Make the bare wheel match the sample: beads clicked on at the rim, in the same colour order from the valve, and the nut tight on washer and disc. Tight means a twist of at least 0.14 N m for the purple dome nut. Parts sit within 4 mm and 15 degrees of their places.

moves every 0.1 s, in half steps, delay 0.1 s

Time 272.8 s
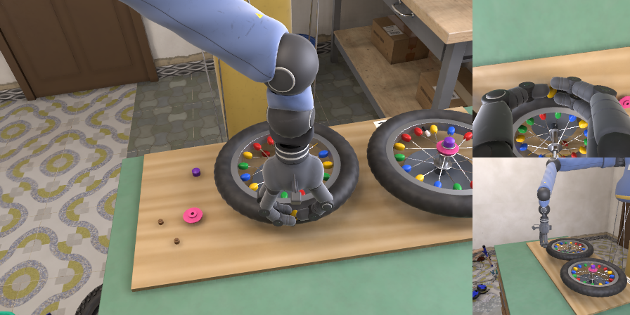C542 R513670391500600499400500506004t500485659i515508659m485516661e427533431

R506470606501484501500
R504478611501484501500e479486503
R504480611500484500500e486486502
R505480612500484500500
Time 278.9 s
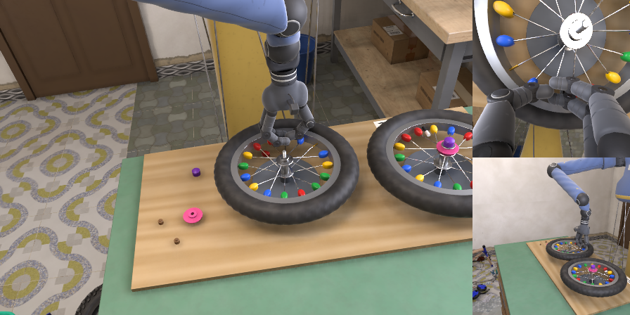C542 R515680460500600494401499484000t500493657i515506659m485505659e424543433

Rt500502499
hold
Ri500498499
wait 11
R499496501
R499486501
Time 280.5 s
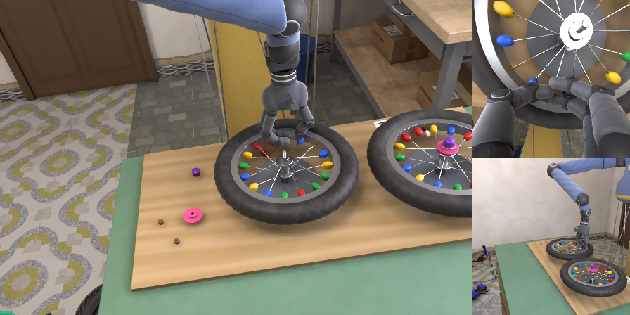C542 R514680460500600494401499484000t500493657i515506659m485505659e424543433

R501474501t500498500i500502500m500503500
R503464503t500490501i500510501m500510501e499474496
R503462503t500485502i500513501m500513501e499472496
R501466504i500513501m500513501e494476497
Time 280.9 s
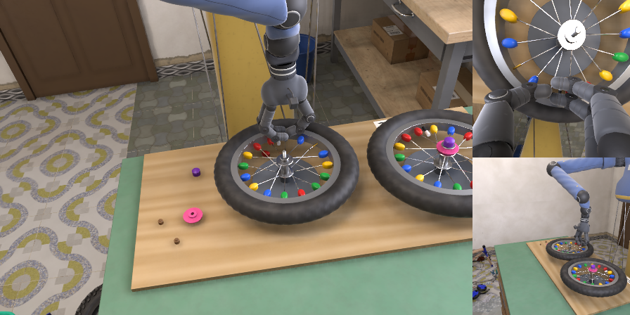C542 R514674460500600494401499484001t500487658i515511659m485511659e424540432

R501478504
hold
hold
hold
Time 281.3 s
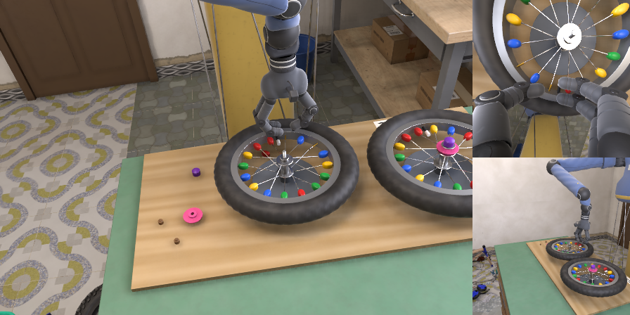C542 R514671460500600494401499484021t500478659i515521660m485521660e424536432

R499488514500504500500t500497500i500503500m500503500
R499478528501508501500t500489499i500511500m500511500
R498474548503512500500t500484505i500519509m500519509
R496476561503516500500t500481515i500520516m500520516
